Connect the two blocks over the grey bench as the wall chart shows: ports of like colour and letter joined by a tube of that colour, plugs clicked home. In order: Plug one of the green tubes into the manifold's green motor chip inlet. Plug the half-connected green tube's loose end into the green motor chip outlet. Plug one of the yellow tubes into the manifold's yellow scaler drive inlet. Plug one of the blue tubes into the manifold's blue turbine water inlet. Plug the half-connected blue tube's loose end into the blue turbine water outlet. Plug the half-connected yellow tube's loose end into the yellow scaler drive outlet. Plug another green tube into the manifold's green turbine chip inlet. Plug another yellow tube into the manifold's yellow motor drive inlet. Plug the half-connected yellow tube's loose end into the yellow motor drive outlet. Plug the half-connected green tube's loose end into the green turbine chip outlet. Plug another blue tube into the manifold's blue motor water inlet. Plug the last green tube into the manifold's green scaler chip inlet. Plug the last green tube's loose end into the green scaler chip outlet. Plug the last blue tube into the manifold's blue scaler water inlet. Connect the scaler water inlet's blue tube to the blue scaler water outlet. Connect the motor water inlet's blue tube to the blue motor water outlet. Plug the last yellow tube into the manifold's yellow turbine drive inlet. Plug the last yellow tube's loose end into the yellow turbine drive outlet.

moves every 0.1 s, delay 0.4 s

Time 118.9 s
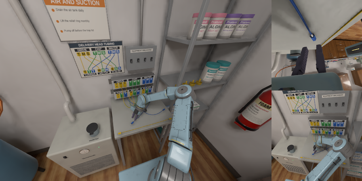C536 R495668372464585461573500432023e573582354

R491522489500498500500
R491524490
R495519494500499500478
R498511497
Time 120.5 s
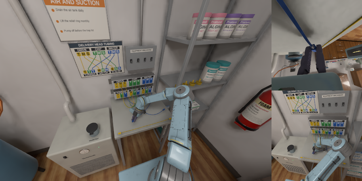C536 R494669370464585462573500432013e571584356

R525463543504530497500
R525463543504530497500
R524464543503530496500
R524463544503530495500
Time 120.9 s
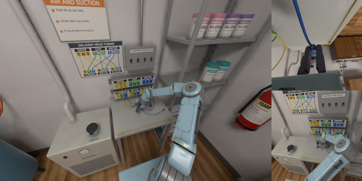C536 R503653386456588481545503411013e577573347

R524463544502530495500
R524464543501530495500
R524466544501530495500
R525471545502531496500
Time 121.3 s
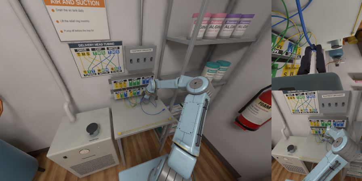C536 R515635407459591509495507400013e574557338

R525479543503531498500e482501509
R526492543504530500500e487508513
R527504543505530502500
R527515542508530502500
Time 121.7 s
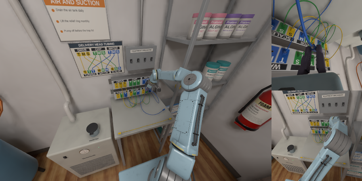C536 R525621423471592524457510410013e567552337

R526521541509529502500
R521521538509525502500
R516519537507520501500
R506513532504512500500
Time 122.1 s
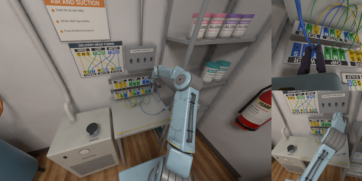C536 R536619442484590541422514439013e561554342

R497509526
R496506515
hold
R500501500
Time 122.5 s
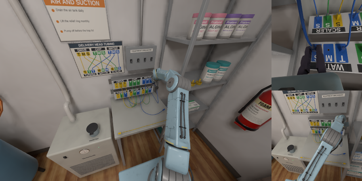C536 R545626458498584554406516471013e555563350

hold
hold
hold
R500500500
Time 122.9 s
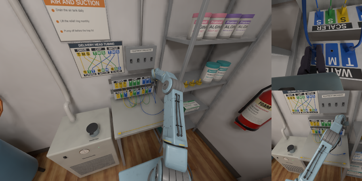C536 R544628463499584555405517473013e551570356

hold
hold
hold
R498501506
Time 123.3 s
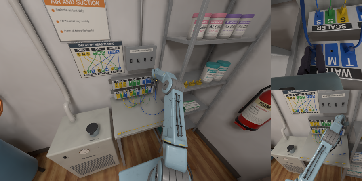C536 R544628463499584555405517473013e551570356

R495502511
R495502511
R497500509
R497499512
